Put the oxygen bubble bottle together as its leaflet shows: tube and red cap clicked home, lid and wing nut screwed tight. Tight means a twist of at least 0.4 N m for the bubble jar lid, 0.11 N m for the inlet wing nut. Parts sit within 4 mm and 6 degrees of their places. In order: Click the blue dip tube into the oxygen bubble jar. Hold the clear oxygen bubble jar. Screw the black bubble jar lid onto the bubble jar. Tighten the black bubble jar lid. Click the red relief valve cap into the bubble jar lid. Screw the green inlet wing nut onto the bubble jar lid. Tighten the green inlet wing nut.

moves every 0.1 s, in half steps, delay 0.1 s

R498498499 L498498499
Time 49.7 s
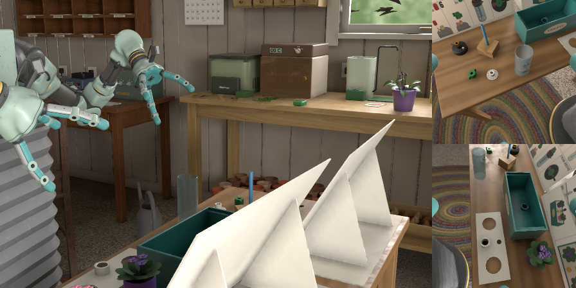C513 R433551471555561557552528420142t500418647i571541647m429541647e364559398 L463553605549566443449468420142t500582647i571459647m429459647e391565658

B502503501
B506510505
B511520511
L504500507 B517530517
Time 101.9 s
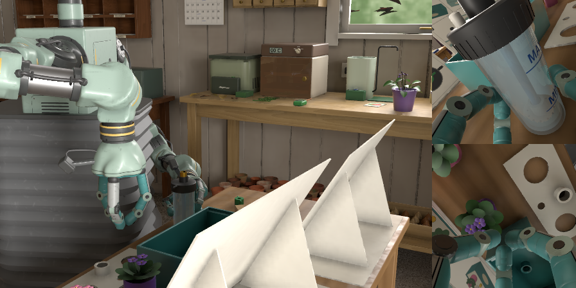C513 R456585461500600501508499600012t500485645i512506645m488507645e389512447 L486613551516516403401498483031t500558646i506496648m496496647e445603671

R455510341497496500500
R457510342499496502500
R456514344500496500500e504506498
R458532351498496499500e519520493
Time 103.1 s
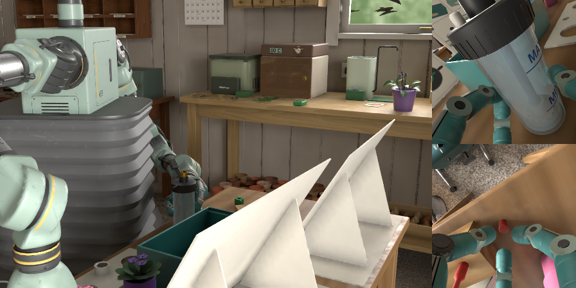C513 R441614404500600500503500600020t500482646i516509647m484509646e395519445 L486613551516516403401498483031t500558646i506496648m496496647e445603671

R500498503
hold
R502500501
R502510501
R504522501
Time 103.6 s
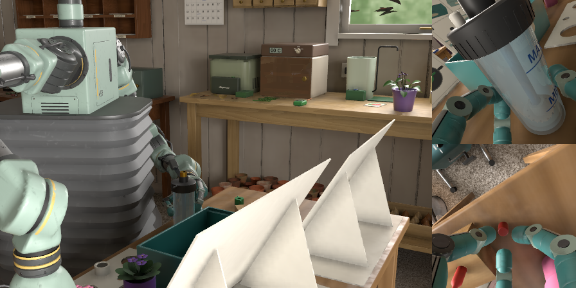C513 R441615405500600500503500600020t500482646i516509647m484509646e396519445 L486613551516516403401498483031t500558646i506496648m496496647e445603671

R503532503
R502532501499500502500
R499522502
hold
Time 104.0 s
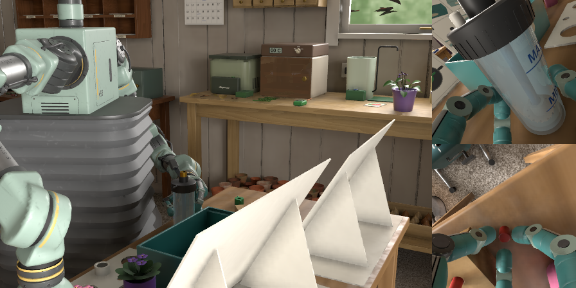C513 R442620405500600500503500600020t500482646i516509647m484509646e399521445 L486613551516516403401498483031t500558646i506496648m496496647e445603671

R499500502
hold
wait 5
R497496503t500504500i496497500m504498500
R497498503
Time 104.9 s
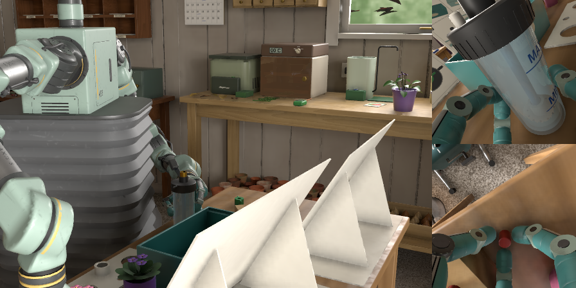C513 R442621404499600500503500600020t500482646i516509647m484509646e399522445 L486613551516516403401498483031t500558646i506496648m496496647e445603671

Rt500504500i496497500m504497500
Rt500504500i495497500m504497500
Rt500504500i495498500m504497500
R499494502t500501500i498499499m502499499
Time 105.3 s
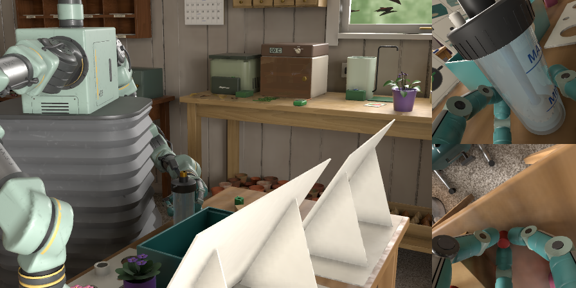C513 R441621405499600500503500600011t500486646i512506647m488507647e399522445 L486613551516516403401498483031t500558646i506496648m496496647e445603671

R499474502t500504498i493496496m506496496
R499446502t500508495i489493492m512493492
R499402502500494500500t500510494i486492491m514492491
R500370510501484498500m513493492
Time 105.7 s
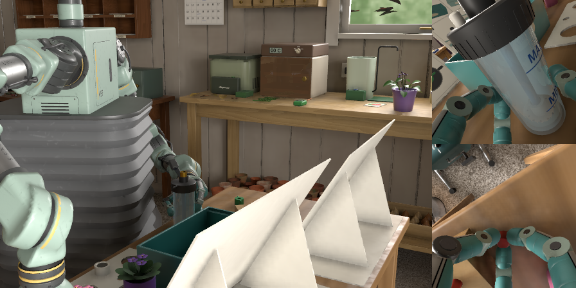C513 R441618405499600500503500600009t500487646i510506647m489506646e398521445 L486613551516516403401498483031t500558646i506496648m496496647e445603671

R506356534501464498500e441454511
R514364564500444500500
R527396603500430500500
R535430630500424500500
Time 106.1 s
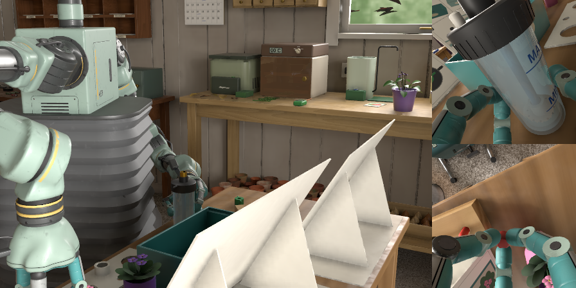C513 R442595409500600500485500599008t500487646i510505646m490506646e387512447 L486613551516516403401498483031t500558646i506496648m496496647e445603671

R541462651502424501500
R543476658502424501500e499492502
R540482661502424501500e514506496
R542482659503424500500
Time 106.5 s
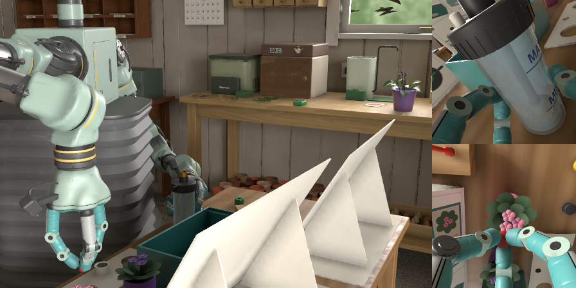C513 R449586433500600499443501582008t500487646i510505646m490506646e383507448 L486613551516516403401498483031t500558646i506496648m496496647e445603671

R542482659503424500500
R542484659503424500500
R542484659502424501500
R542484659502426501500
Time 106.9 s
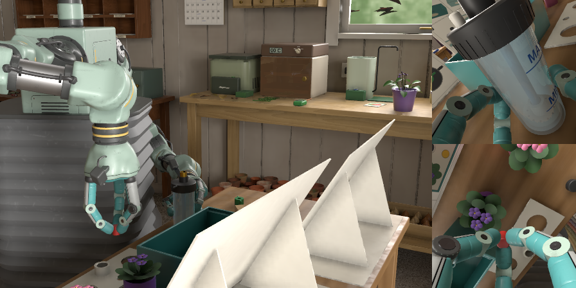C513 R457583461500600499412500547008t500487646i510505646m490506646e389510447 L486613551516516403401498483031t500558646i506496648m496496647e445603671

R540484658500426500500
R540484658501426498500
R540482658501424498500e669590518
R542482659503424500500
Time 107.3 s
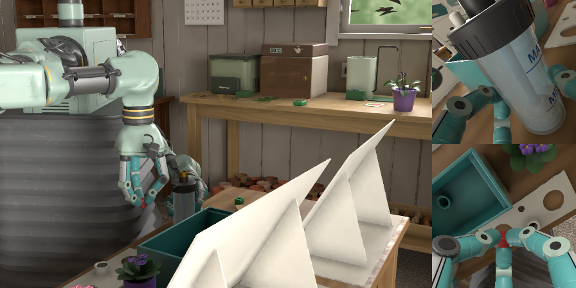C513 R464581488500600499400500504008t500487646i510505646m490506646e410523445 L486613551516516403401498483031t500558646i506496648m496496647e445603671

R542482659502424501500
R542482659500424500500
R542482659500424500500
R540484658500426500500
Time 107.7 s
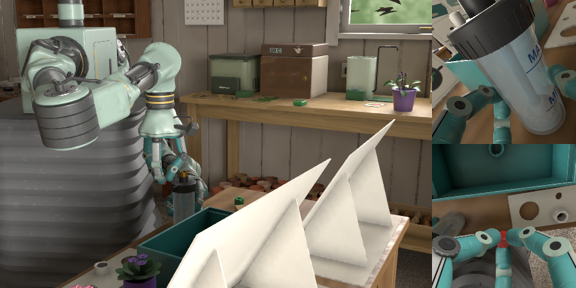C513 R472578516500600500409500459008t500487646i510505646m490506646e444535454 L486613551516516403401498483031t500558646i506496648m497496647e445603671

R542490657500426500500
R538498648500430500500
R529514618500440500500
R519528578503456500500
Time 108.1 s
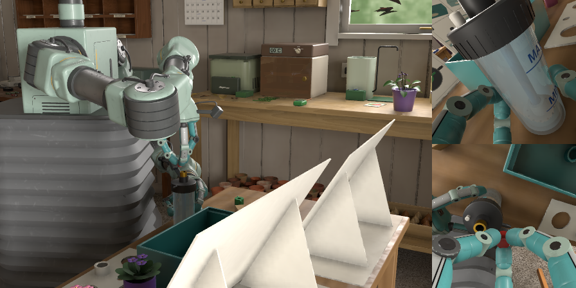C513 R479577543500600499436500423008t500487646i510505646m490506646e474535476 L486613551516516403401498483031t500558646i506496648m497496647e445603671

R508526538503474500500
hold
hold
hold
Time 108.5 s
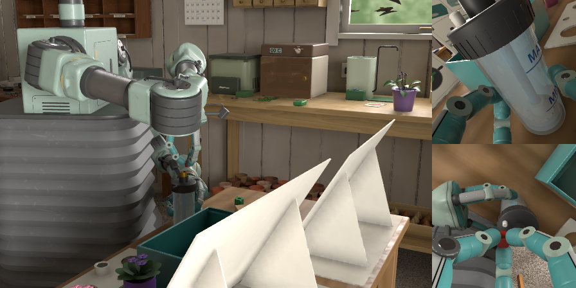C513 R482581553500600500453500412008t500487646i510505646m490506646e480537485 L486613551516516403401498483031t500558646i506496648m497496647e445603671

hold
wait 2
R498500499
hold
hold
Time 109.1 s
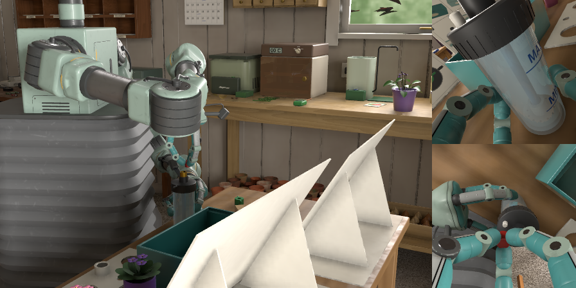C513 R482581553500600500453500412008t500487646i510505646m490506646e480537485 L486613551516516403401498483031t500558646i506496648m497496647e445603671

hold
Rt500511494i485492490m514491491
R498502499t500513493i483491489m516490489
R498506499m517490489
R498510499i483491489
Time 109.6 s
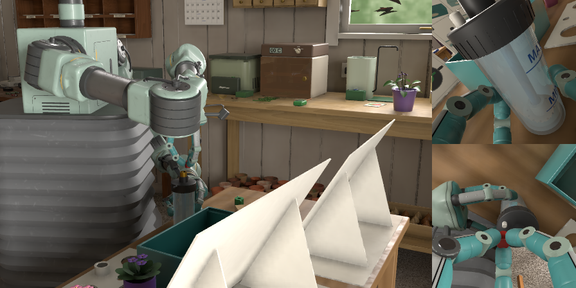C513 R482581553500600500453500412007t500488645i510505646m489505646e480537485 L486613551516516403401498483031t500558646i506496648m497496647e445603671

R498512499
R498512499
R498512499
R500512500
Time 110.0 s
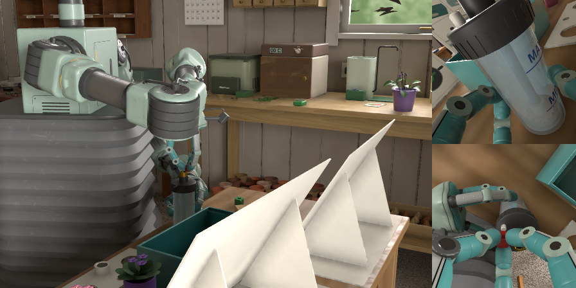C513 R482584553500600500453500412007t500488645i510505646m490506646e479538484 L486613551516516403401498483031t500558646i506496648m497496647e445603671

R500512500
R500512500
R497512500
R497512500
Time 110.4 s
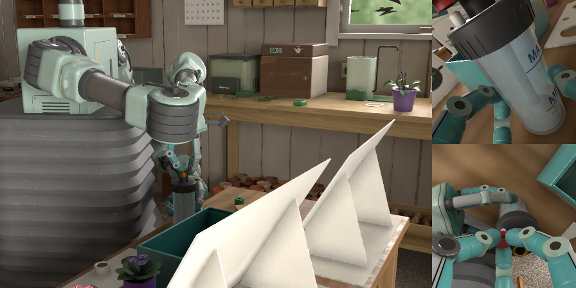C513 R482586553500600500453500412007t500488645i510505646m490506646e479540484 L486613551516516403401498483031t500558646i506496648m497496647e445603671

R497512500e496516502
R500512500
R500512500
R499512502
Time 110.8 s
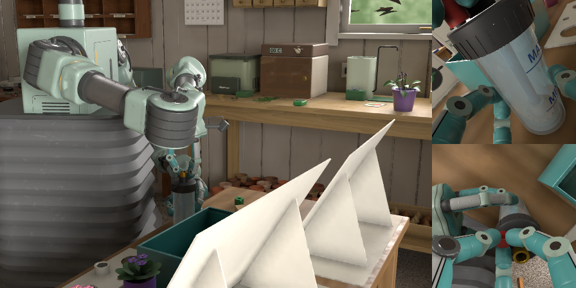C513 R482589553500600500453500412007t500488645i510505646m490506646e478542484 L486613551516516403401498483031t500558646i506496648m497496647e445603671

R497514500
R497518500
R498520499
R500498500 L500498500500500500500
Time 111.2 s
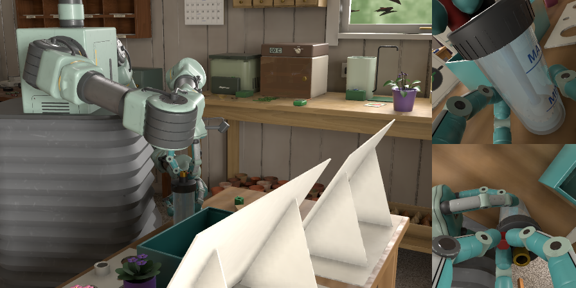C513 R482589553501600501453501412007t500488645i510505645m490506645e478543484 L486613551516516403401498483031t500558646i506496648m496496647e445603671

R498496499
hold
R497500500
hold
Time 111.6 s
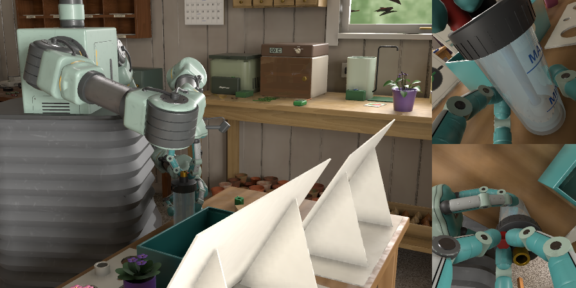C513 R482589553500600500453500412007t500488645i510505645m490506645e478542484 L486613551516516403401498483031t500558646i506496648m496496647e445603671

hold
R497496500
R497490500
hold
hold
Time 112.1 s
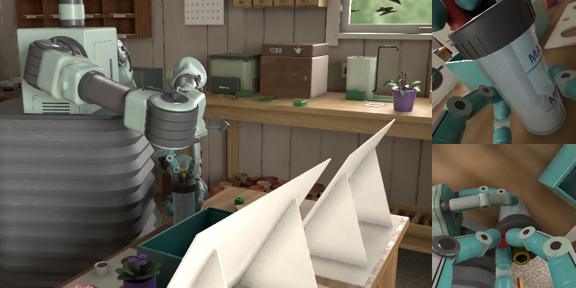C513 R482588553500600500453500412007t500488645i510505646m490506646e478542484 L486613551516516403401498483031t500558646i506496648m496496647e445603671

Ri482490488m518490488
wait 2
R497492500t500507497i491495495m509495495 L497500500
Rt500499500i499500500m500499500
R499490502t500499500i501501500m499501500
R499486502t500498500i502501500m498501500
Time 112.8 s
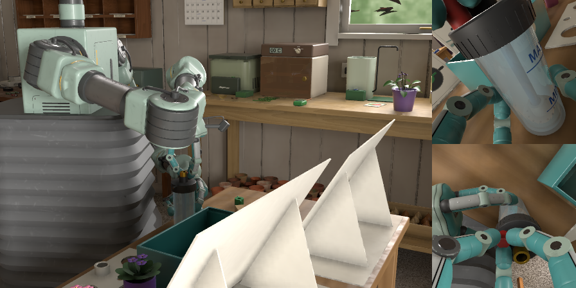C513 R482588552500600500453500412009t500487646i511506646m489506646e478542484 L486613551516516403401498483031t500558646i506496648m496496647e445603671

R497472503t500497499i503502499m497502499
R501458506500504497500t500492500i508505500m492505500
R517458527504518485500t500490500i510506500m491506500 L497500500
R538474555510536472500t500492501m492505501 L497502500
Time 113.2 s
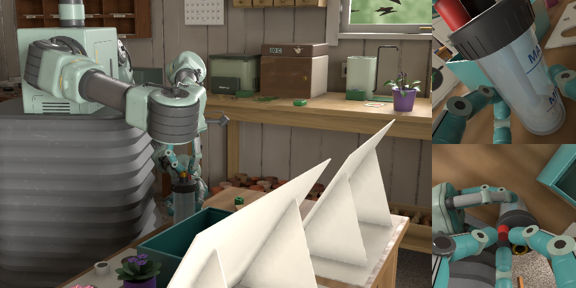C513 R482584553501600500453501412017t500482645i514508646m486508646e479539484 L486613551516516403401498483031t500558646i506496648m496496647e445603671

R560508584517548467500e534510557 L497504500
R574536598520554473500e534512565 L497506500
R582556607520556485500e537510575
R584562609519556495500e536510585 L497506500
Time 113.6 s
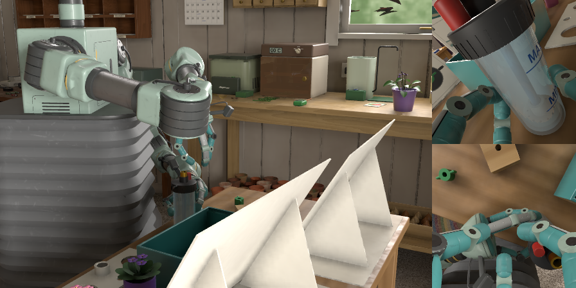C513 R491584565517598506434516427034t500475646i522512646m478513646e485539493 L486613551516515403401498483031t500558646i506496648m496496647e445603671

R587566608516556506500e534520596
R583572603510556513500e531524604
R574586593501554524500e523538613
R560596575496552530500
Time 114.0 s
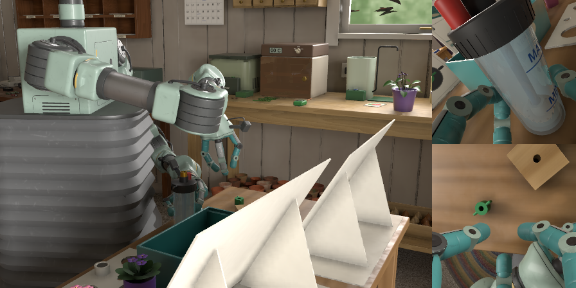C513 R507595584519598508413520455035t500475646i522512646m478513647e491542509 L486613551516515402401498483031t500558646i506496648m497496647e445603671

R538590548491542529500
R521572525492532522500
R506542508494518513500
hold
